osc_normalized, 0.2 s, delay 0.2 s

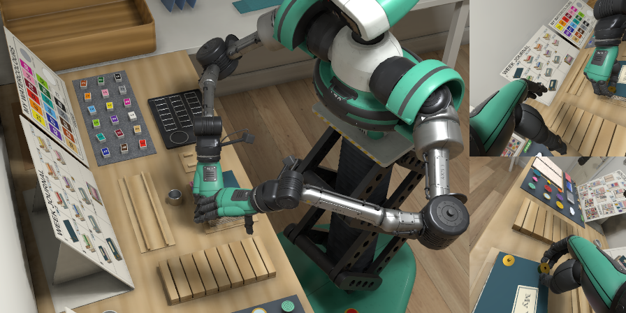R 458 -62 52, 0 -1 -100, 56 83 -1, 13, tips 14 33 124, 24 63 125, 7 60 125, -10 40 59, -21 40 54. L 539 90 206, 12 -19 -98, -56 80 -22, 96, tips 15 12 123, 21 -106 124, 4 -106 125, -13 -107 122, -28 -104 102. Base. Camera 1242 1022 1553, -44 -56 -70, -79 61 1

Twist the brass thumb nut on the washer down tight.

[0.002, 0.000, 0.001, 0.012, -0.003, -0.670, 1.00, 0.007, -0.006, 0.001, 0.000, 0.000, 0.000, 0.000, 0.000, 0.000, 0.000, 0.000, 0.000, -0.001, 0.001, -0.006, 0.000, 0.000, 0.000, 0.000, 0.000, 0.000, -1.00, 0.000, 0.000, 0.000, 0.000, 0.000, 0.000, 0.000, 0.000, 0.000, 0.000, 0.000, 0.000, 0.000, 0.000, 0.000, 0.000, 0.000, 0.000]
